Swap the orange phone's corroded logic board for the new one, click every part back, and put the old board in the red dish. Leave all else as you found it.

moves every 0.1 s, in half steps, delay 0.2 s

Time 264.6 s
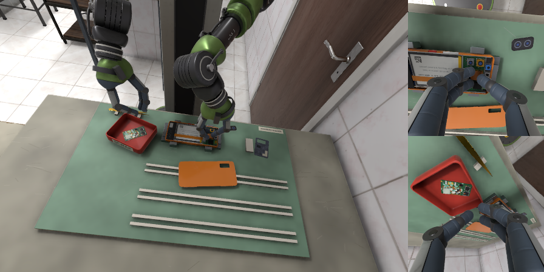C555 R466612345543587477564488576008t500487645i512512647m488512647e433547455 L519626339499600500600501490003t500510645i512490648m488490648e542549414

R623522471490460481500
R615520472491462483500
R592522478491470487500
R564526484494480491500
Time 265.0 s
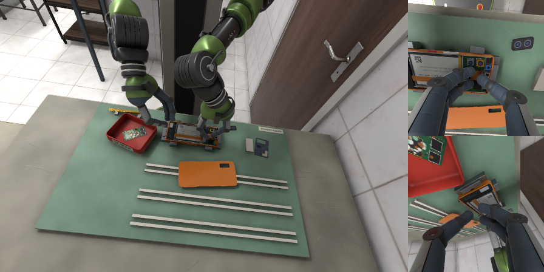C555 R487616340556581483544488589008t500487645i512512647m488512647e434549445 L519626339499600500600501490003t500510645i512490648m488490648e542549414

R535532493497488494500
R518536497
R507534503
R503528504
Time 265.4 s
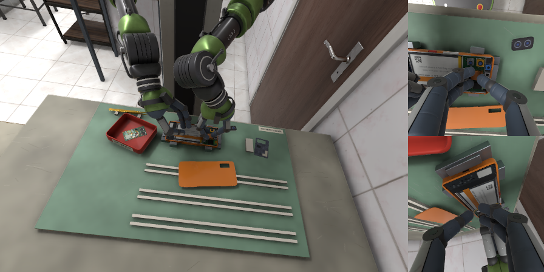C555 R497621338562578488532489594008t500487645i512512647m488512647e436549437 L519626339499600500600501490003t500510645i512490648m488490648e542549414

R501524506
R501518506
R499518506
R499516504 L502500502500500498500
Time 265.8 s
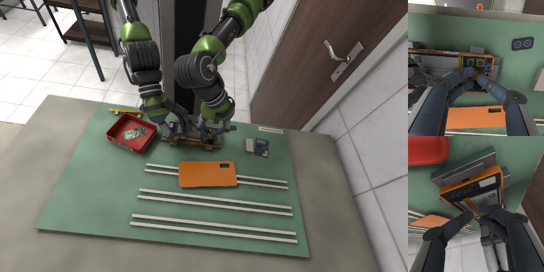C555 R498625338562577488532489594008t500487645i512512646m488512647e437549436 L519626339499600500600501490003t500510645i512490648m488490648e542549414

Ri500501502
hold
hold
hold
Ri500501503 L502498502
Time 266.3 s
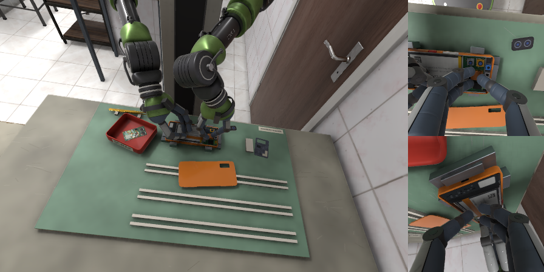C555 R498625338563577488532488594008t500487645i512512645m488512647e437549435 L519626339500600500600500490003t500510645i512490648m488490648e542548414

hold
L502496502
Ri500501503
L502496502
L500496502
hold
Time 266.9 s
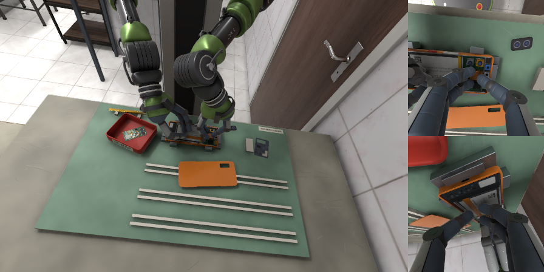C555 R498625338563577488532488594008t500487645i512512646m488512647e437549435 L519626339500600500600500490003t500510645i512490648m488490648e542549414

L500494500
Ri500502503 L500492500
L502490498
L502490500
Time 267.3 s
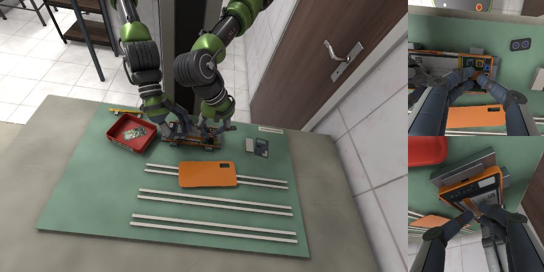C555 R498625338563577488532488594008t500487645i512511646m488512647e437549435 L519625339500600500600500490003t500510645i512490648m488490648e542549414

Ri500503503 L502492500
hold
hold
hold
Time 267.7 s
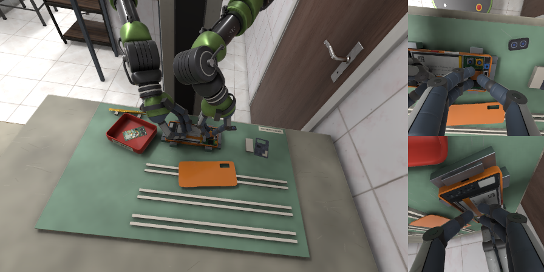C555 R498625338563577488532488594008t500487645i512511647m488512647e437549435 L519623339500600500600500490003t500510645i512490648m488490648e542549414

hold
Ri500504503
L500500498
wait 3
R501508504 L502504498500498500500
R501498504i500504502 L502506498500496500500t500484492i500515493m500515493
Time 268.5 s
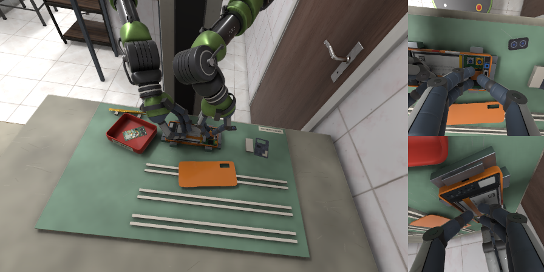C555 R498625338563577488532488594008t500487645i512512647m488512647e437549435 L519623339500600500600500490003t500510645i512490648m488490648e542549414

R500480502 L502508498500494502500t500486493i500514494m500514494
R496460501i500505502 L502508500500494502500t500487494i500513494m500513494
R482446501i500502500 L500506502498494500500t500488495i500512495m500512495
R462448505i500498499 L500506502498494500500t500489495
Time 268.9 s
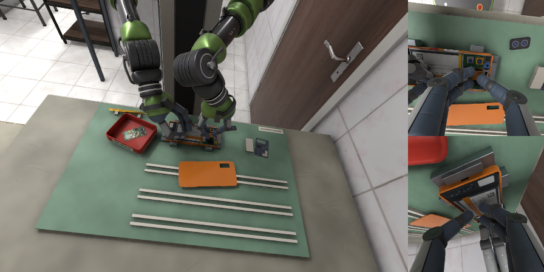C555 R498624338562578489532488594009t500487645i512514648m488512647e437550436 L519624338500600500600500493003t500510645i512490648m488490648e542549414

R432458509i500497498 L498504502i500511495m500511495
R410466509
R392470508 Lt500489495
R388472509
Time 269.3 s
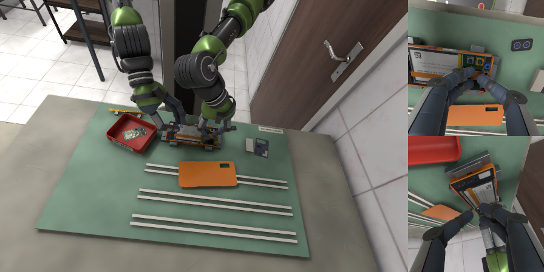C555 R491615338562578488532489594008t500487645i512513647m488512647e436549440 L519625338500600499600500495003t500511645i512490648m488490648e542548413

R396476510 Li500510496m500510496
R410478511 Lt500490496
R434484508
R454488507
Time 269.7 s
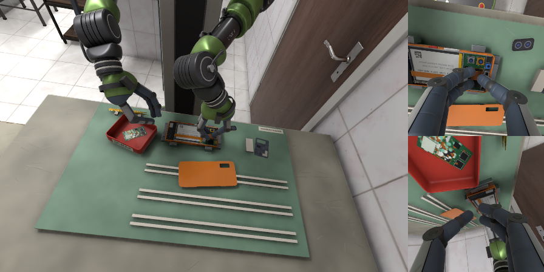C555 R473611340562577488532488594008t500487645i512512647m488512647e437548447 L519625338500600499600500496003t500511646i512490647m488490647e542548413

hold
R488498502
hold
hold
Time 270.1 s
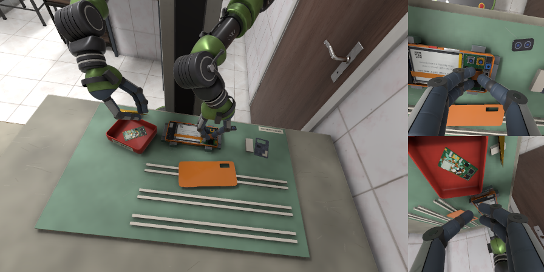C555 R466609341562577488532489594008t500487645i512512647m488512647e439548448 L519625338500600499600500496003t500511646i512491647m488491647e542548413

hold
hold
hold
L501498504
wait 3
L499500504500502500500
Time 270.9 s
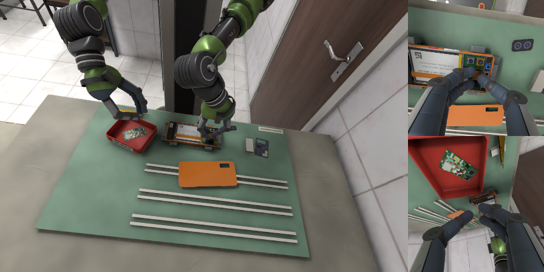C555 R465609340562578488532488594008t500487645i512512647m488512647e439548448 L519625338500600499600500496003t500511646i512491647m488491647e542548413

L499502504
L499504504
L500504502500502500500
hold
hold
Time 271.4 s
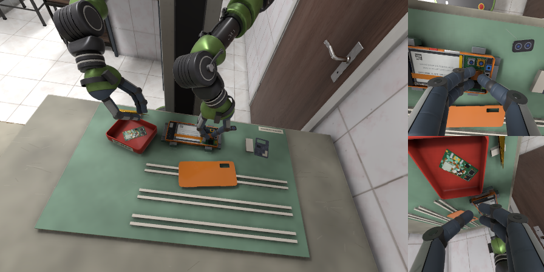C555 R465609340562578488532488594008t500487645i512512647m488512647e439548448 L519626339500600499600500495003t500511646i512491647m488491647e542548413

hold
hold
L500500502500498500500
hold
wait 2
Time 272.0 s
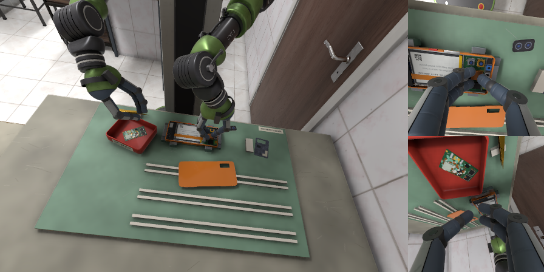C555 R465609341562578488532488594008t500487645i512512647m488512647e439548448 L519626339500600500600500494003t500511646i512491647m488491647e542548413

Lt500491496i500508496m500508496
Lt500495498i500504498m500504498
Lt500500499i500500499m500500499
Lt500501500i500498500m500498500
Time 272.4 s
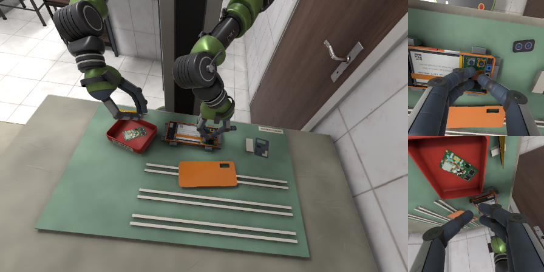C555 R465609340562578488532488594008t500487645i512512647m488512647e439548448 L519626339500600500600500495003t500511646i512491647m488491647e542548413

Lt500502500
Li500498500m500498500
Lt500501500
hold
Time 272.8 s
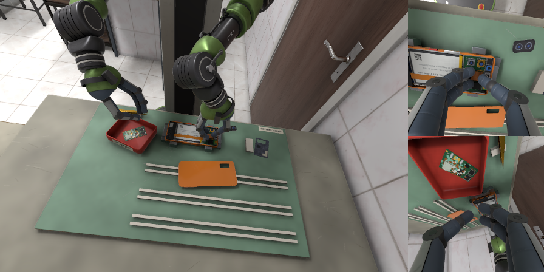C555 R465609340562578488532488594008t500487645i512512647m488512647e439548448 L519626339500600500600500495006t500512645i512489647m488490647e542548413

L500498500
L500494500
L500490500500500502500
L500484500499500506500
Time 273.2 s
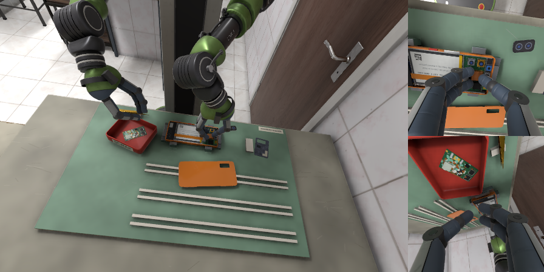C555 R465609340562578488532488594008t500487645i512512647m488512647e439548448 L519626339500600500600500495007t500513645i512488647m488489647e542548413

L500484500501502514500
L498486498500502522500
L500488498502504530500
L500490498503504536500
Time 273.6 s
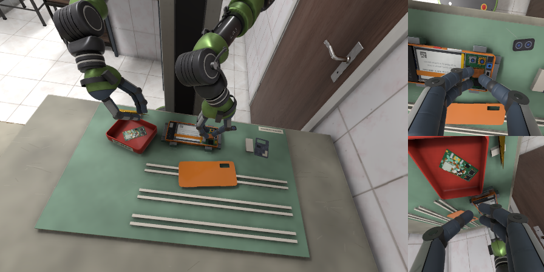C555 R465609340562577488532488594008t500487645i512512647m488512647e439548448 L519624338495600500600505494007t500513645i512488647m488488647e542549414

L499488496503504538500
L497490496503502536500
L497492496502502530500
R500498502 L498494498500502522500
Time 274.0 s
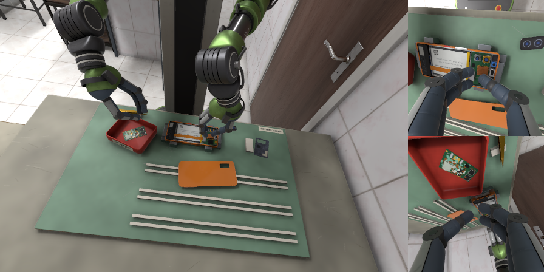C555 R465609341562578488532488594008t500487645i512512647m488512647e439548448 L518622338476597502597525493007t500513645i512488647m488488647e545549417

L500496500501502514500
hold
L500498502501500504500
hold
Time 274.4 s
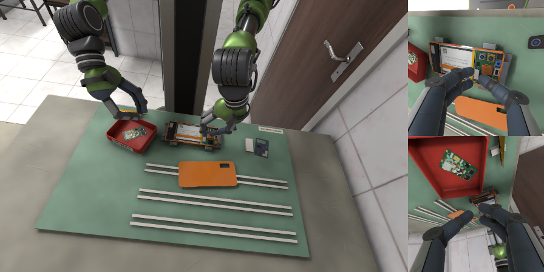C555 R465609340562578488532488594008t500487645i512512647m488512647e439548448 L517621337464593503593536492007t500513645i512488647m488488647e546549418

hold
hold
L500500502499500496500
L500500502499500492500
L501500504499498486500
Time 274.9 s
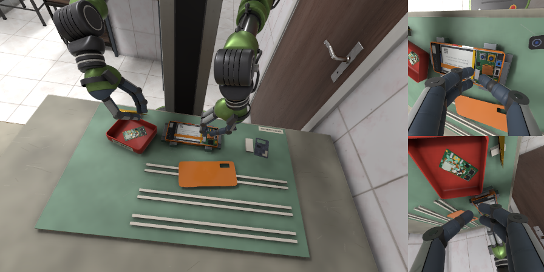C555 R465609341562578488532488594008t500487645i512512647m488512647e439548448 L517621337463593503592538492007t500513645i512488647m488488647e546549418

L501502506498498478500
L503504506498496470500
L503506507497496464500
L503504507497496462500
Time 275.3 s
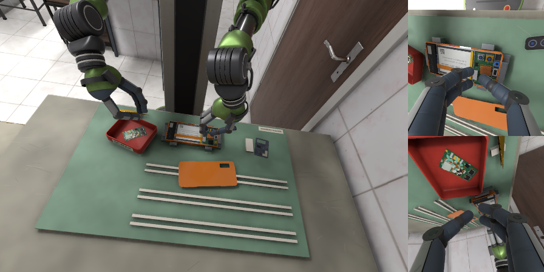C555 R465609341562578488532488594008t500487645i512512647m488512647e439548448 L518622338471596502595529493007t500513645i512488647m488488647e546549418

L503504507497496462500
L503506506498498468500
L503508504498498478500
L501510504
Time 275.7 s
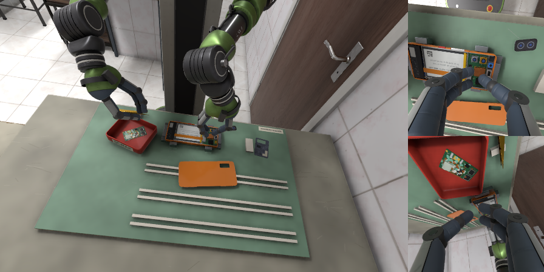C555 R465609341562578488532488594008t500487645i512512647m488512647e439548448 L519623338489599501599511494007t500513645i512488647m488488647e544549416

L501514504
L500514502500500498500
L500512502
hold
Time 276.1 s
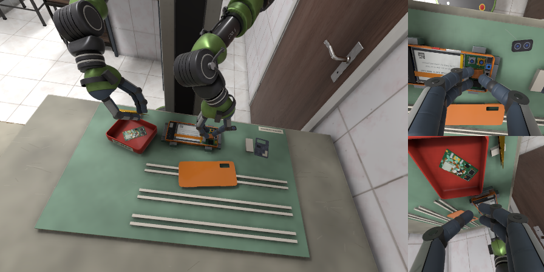C555 R465609340562578488532488594008t500487645i512512647m488512647e439548448 L519625339499600500600501495007t500513645i512488647m488488647e542549414

L500502502
hold
hold
Lt500495500i500506500m500505500
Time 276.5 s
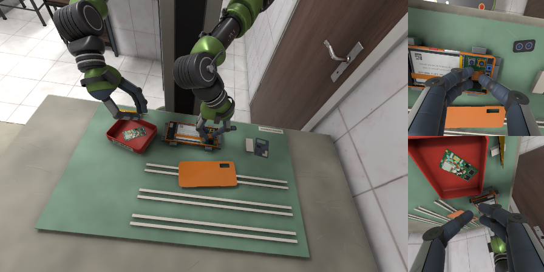C555 R465609341562578488532488594008t500487645i512512647m488512647e439548448 L519626339499600500600501495007t500513645i512488647m488488647e542548413

hold
Lt500495500m500505500
Lt500498499i500503499m500502499
Lt500494497i500505497m500505497
Lt500491495i500508496m500507496
Lt500489495i500509496m500508496
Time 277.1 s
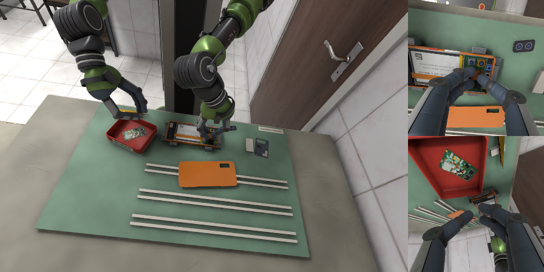C555 R465609341562578488532488594008t500487645i512512647m488512647e439548448 L519626339499600500600501495003t500511646i512491648m488491648e542548413

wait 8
Lt500491496i500508497m500507497
Lt500495498i500504498m500504498
Lt500500499i500499499m500499499
Lt500502500i500498499m500498500
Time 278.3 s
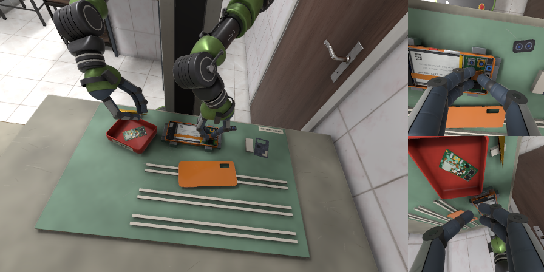C555 R465609341562578488532488594008t500487645i512512647m488512647e439548448 L519626339499600500600501495003t500511646i512491647m488490647e542548413

Lm500498500
Li500498500
hold
hold
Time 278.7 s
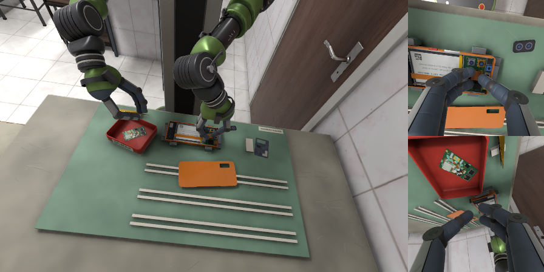C555 R465609341562578488532488594008t500487645i512512647m488512647e439548448 L519626339499600500600501495006t500512645i512489646m488489647e542548413

L500498502
L500494502
L500486500500500502500
L498478500
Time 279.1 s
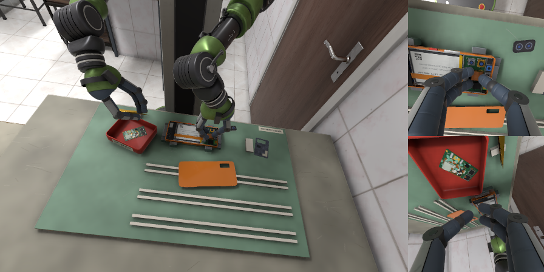C555 R465609341562578488532488594008t500487645i512512647m488512647e439548448 L519626339499600500600501495007t500513646i512488647m488489647e542548413

L498474498500500510500
L498480498502502520500
L500488498502504530500
L500494498503504536500
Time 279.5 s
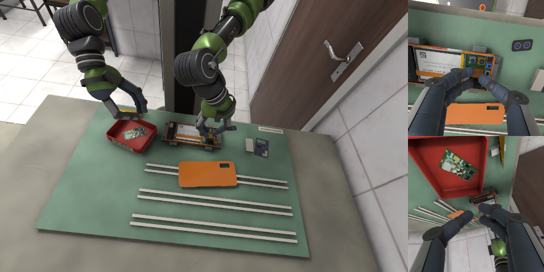C555 R465609341562578488532488594008t500487645i512512647m488512647e439548448 L519624338498600500600502495007t500513646i512488647m488488647e542549414

L499494496501504538500
L499494494501504538500
L499496496502502532500
L500498498501502524500
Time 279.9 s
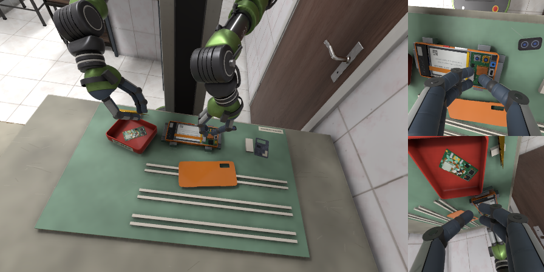C555 R465609341562577488532488594008t500487645i512512647m488512647e439548448 L518622338479598502598521493007t500513646i512488647m488488647e545549417

L498498500501502516500
hold
hold
L500498502
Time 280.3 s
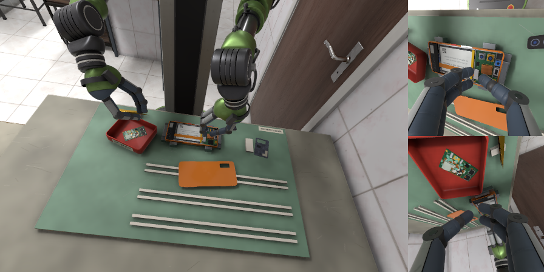C555 R465609341562578488532488594008t500487645i512512647m488512647e439548448 L517621337464593503593536492007t500513646i512488647m488488647e546549418

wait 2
L500500502500500498500
L501500504499500494500
L501502504499498486500
L503502506498498478500
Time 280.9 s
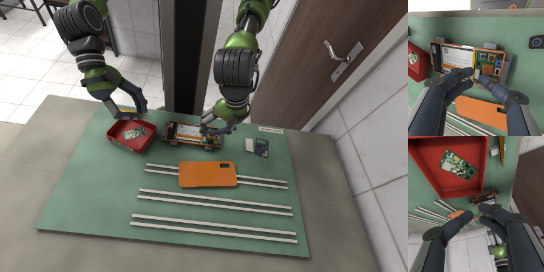C555 R465609341562578488532488594008t500487645i512512647m488512647e439548448 L517621337463593503592537492007t500513646i512488647m488488647e546549418

L503504506498498470500
L503504507497498464500
L503504507497498462500
L503504507497498462500
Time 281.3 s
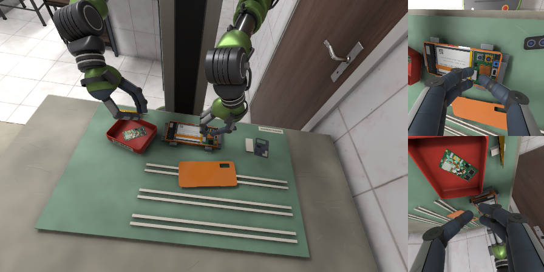C555 R465609341562578488532488594008t500487645i512512647m488512647e439548448 L518622337471596502595530493007t500513646i512488647m488488647e546549418

L503506507496498468500
L503508506498500478500
L503512504500500488500
L503514504
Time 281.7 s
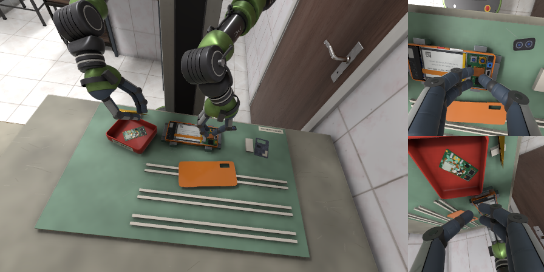C555 R465609341562578488532488594008t500487645i512512647m488512647e439548448 L519623338493600500600507493007t500513646i512488647m488488647e543549415

L500514502500500498500
L500512502
hold
hold
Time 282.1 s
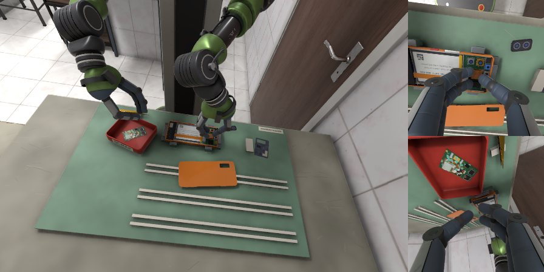C555 R465609341562578488532488594008t500487645i512512647m488512647e439548448 L519625339499600500600501493007t500513646i512488647m488488647e542549414

L500500502
hold
hold
hold
